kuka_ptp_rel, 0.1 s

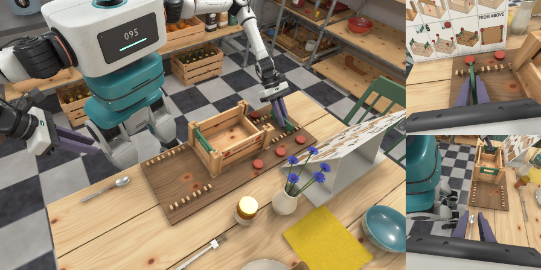R joints 103 116 -95 142 -61 76 -49, 248 -272 241, 15 55 -82, 96 -27 0, 27. L joints 70 74 -104 94 -122 14 28, 558 408 45, 68 -18 -71, -26 -96 0, 15. Torso joints 358. Base. Camera 774 -357 801, -43 47 -77, 73 68 1

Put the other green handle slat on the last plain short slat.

L: PTP_REL {A1 0.08, A2 -0.02, A3 -0.07, A4 -0.10, A5 0.32, A6 -0.05, A7 -0.31}
L: GRIP(0.4)
